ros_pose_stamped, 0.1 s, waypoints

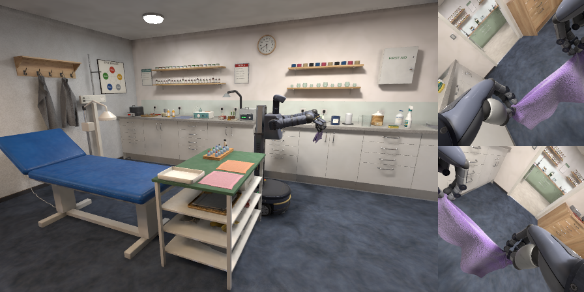R 506 163 173, 2 0 -100, 100 -4 2, 0, tips 15 47 121, 25 55 125, 1 52 124, -10 43 56, -22 42 51. L 544 359 173, 2 -1 -100, -94 33 -2, 1, tips 13 -42 122, 24 -57 125, 5 -60 125, -10 -42 56, -22 -42 51. Base. Camera 388 -2543 625, -36 90 -24, 93 37 -1
right_pose: {position: {x: 0.5063, y: 0.1628, z: 0.1728}, orientation: {x: 0.722, y: 0.692, z: 0.007, w: 0.008}}
right_gripper: {position: 0.0000}
right_thumb: {thumb_x: 0.0155, thumb_y: 0.0471, thumb_z: 0.1214}
right_index: {index_x: 0.0249, index_y: 0.0551, index_z: 0.1253}
right_middle: {middle_x: 0.0012, middle_y: 0.0520, middle_z: 0.1236}
right_ring: {ring_x: -0.0098, ring_y: 0.0428, ring_z: 0.0557}
right_little: {little_x: -0.0221, little_y: 0.0423, little_z: 0.0508}
left_pose: {position: {x: 0.5437, y: 0.3595, z: 0.1733}, orientation: {x: -0.577, y: 0.816, z: -0.008, w: 0.006}}
left_gripper: {position: 0.0014}
left_thumb: {thumb_x: 0.0128, thumb_y: -0.0422, thumb_z: 0.1225}
left_index: {index_x: 0.0243, index_y: -0.0574, index_z: 0.1249}
left_middle: {middle_x: 0.0047, middle_y: -0.0596, middle_z: 0.1253}
left_ring: {ring_x: -0.0103, ring_y: -0.0424, ring_z: 0.0561}
left_little: {little_x: -0.0217, little_y: -0.0417, little_z: 0.0514}
base: {forward: 0.0000, left: 0.0000, turn_left: 0.000}

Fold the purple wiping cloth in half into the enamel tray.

right_pose: {position: {x: 0.5076, y: 0.1610, z: 0.1719}, orientation: {x: 0.722, y: 0.692, z: 0.006, w: 0.008}}
right_thumb: {thumb_x: 0.0194, thumb_y: 0.0713, thumb_z: 0.1074}
right_index: {index_x: 0.0205, index_y: 0.0393, index_z: 0.1174}
right_middle: {middle_x: 0.0054, middle_y: 0.0395, middle_z: 0.1163}
right_ring: {ring_x: -0.0103, ring_y: 0.0427, ring_z: 0.0558}
right_little: {little_x: -0.0218, little_y: 0.0423, little_z: 0.0507}
left_pose: {position: {x: 0.5455, y: 0.3590, z: 0.1721}, orientation: {x: -0.578, y: 0.816, z: -0.006, w: 0.005}}
left_gripper: {position: 0.0001}
left_thumb: {thumb_x: 0.0194, thumb_y: -0.0711, thumb_z: 0.1074}
left_index: {index_x: 0.0202, index_y: -0.0426, index_z: 0.1187}
left_middle: {middle_x: 0.0050, middle_y: -0.0426, middle_z: 0.1165}
left_ring: {ring_x: -0.0106, ring_y: -0.0428, ring_z: 0.0559}
left_little: {little_x: -0.0212, little_y: -0.0416, little_z: 0.0512}
base: {forward: 0.0259, left: -0.0010, turn_left: -0.076}
